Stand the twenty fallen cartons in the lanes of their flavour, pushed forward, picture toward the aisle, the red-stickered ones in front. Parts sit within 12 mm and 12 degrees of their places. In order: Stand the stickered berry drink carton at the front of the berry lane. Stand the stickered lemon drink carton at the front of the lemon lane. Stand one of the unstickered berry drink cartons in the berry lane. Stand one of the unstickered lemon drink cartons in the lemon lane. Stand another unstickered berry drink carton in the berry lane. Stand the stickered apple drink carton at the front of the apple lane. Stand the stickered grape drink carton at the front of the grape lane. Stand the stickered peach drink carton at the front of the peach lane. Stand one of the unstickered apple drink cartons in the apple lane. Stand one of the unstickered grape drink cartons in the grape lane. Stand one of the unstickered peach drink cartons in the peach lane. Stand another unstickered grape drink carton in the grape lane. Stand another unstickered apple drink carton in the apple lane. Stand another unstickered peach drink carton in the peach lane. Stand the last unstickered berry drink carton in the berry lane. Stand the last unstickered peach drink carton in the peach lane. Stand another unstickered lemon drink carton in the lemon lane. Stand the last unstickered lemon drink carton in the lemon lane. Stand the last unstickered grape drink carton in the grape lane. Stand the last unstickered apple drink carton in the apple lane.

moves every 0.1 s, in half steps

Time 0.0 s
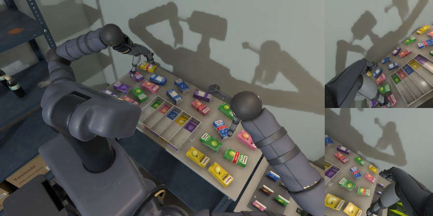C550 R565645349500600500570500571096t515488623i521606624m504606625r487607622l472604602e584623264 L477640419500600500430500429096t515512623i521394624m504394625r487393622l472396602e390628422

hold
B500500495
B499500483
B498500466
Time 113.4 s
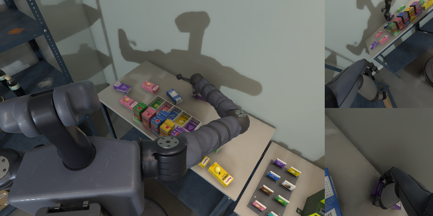C550 R549718457500600500543500590027t515517624i515575625m507543573r490540565l479539558e569657360 L357677381500600500431500428036t515489624i515417625m506457574r490460566l478461559e309641293

R503476497t501508499i501493499m500500497r500500497
R504452499m500500497r500500497l500500498
R506428497501498501500m500500497l500500498
R510412493m500500497r500500497l500501498
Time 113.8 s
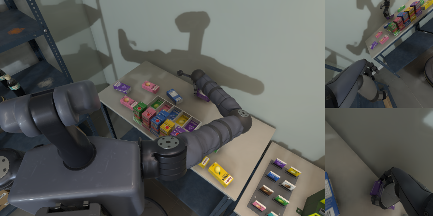C550 R549709456499600500542500591027t516518624i516575625m507543569r490540561l479539555e570655359 L357677381500600500431500428036t515489624i515417625m506457574r490460566l478461559e309641293

R513394484503490503500
R508390472501480504500i500493499m500500497r500501498l500501498
R492414442500464506500
R477448413500448506500
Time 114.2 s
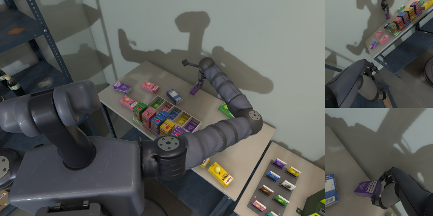C550 R550687449496600501528500596027t516518624i515575625m507543566r490541559l478540553e576647350 L357677381500600500431500428036t515489624i515417625m506457574r490460566l478461559e309641293

R468476398500442506500m500501499r499501499l500501499
R464492400500440506500
R462500404500440506500
R462502407499440507500
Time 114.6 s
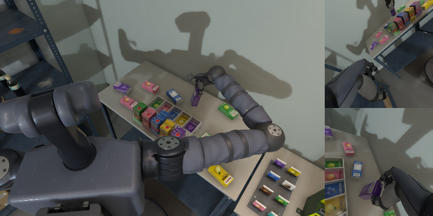C550 R543684428493600500484499599027t516518624i515575625m507544565r490542558l478541552e584640331 L357677381500600500431500428036t515489624i515417625m506457574r490460566l478461559e309641293

R461502406497440506500
R461504403497442506500
R461506403497442506500e504480448
R460506404496444504500
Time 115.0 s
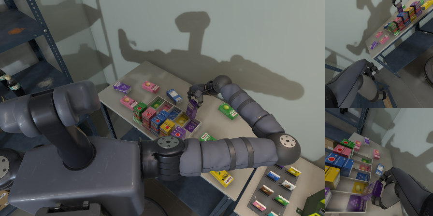C550 R535685407492600495444500583027t516518624i515575625m507544565r490542558l478541552e585634317 L357677381500600500431500428036t515489624i515417625m506457574r490460566l478461559e309641293

R461506414496454504500
R467508425496464504500
R473506442494480503500
R478506456496492501500
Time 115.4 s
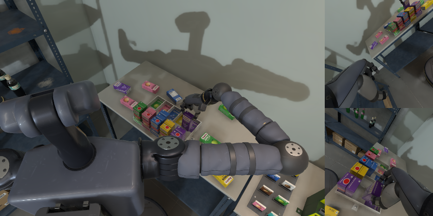C550 R529686391492599491424499565027t516518624i515575625m507544565r490542558l478541552e585631310 L357677381500600500431500428036t515489624i515417625m506457574r490460566l478461559e309641293

R487504476
R496500493499500501500
hold
hold
